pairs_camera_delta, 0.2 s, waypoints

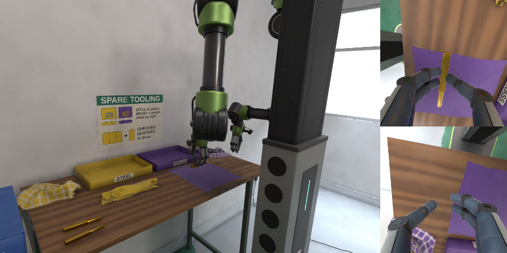R 265 129 1285, -4 98 21, -55 15 -82, 25, tips 0 -21 145, 12 20 146, -12 20 147. L 39 177 1101, -4 98 21, -69 -18 70, 7, tips 0 12 145, 12 -12 146, -12 -13 146. Base. Camera 1344, 4 -98 -21

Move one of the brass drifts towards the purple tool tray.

R: position x=+0 y=+0 z=+0 rotation rx=+0.0 ry=-0.2 rz=+0.0 grip=-1 thumb thumb_x=+0 thumb_y=+0 thumb_z=+0 index index_x=+0 index_y=+0 index_z=+0 middle middle_x=+0 middle_y=+0 middle_z=+0 | L: position x=+20 y=+8 z=+12 rotation rx=-0.3 ry=-0.7 rz=+0.0 grip=-7 thumb thumb_x=+0 thumb_y=-20 thumb_z=-9 index index_x=+0 index_y=+23 index_z=-12 middle middle_x=+0 middle_y=+19 middle_z=-9 | base forward=+0 left=+0 turn_left=+0.0
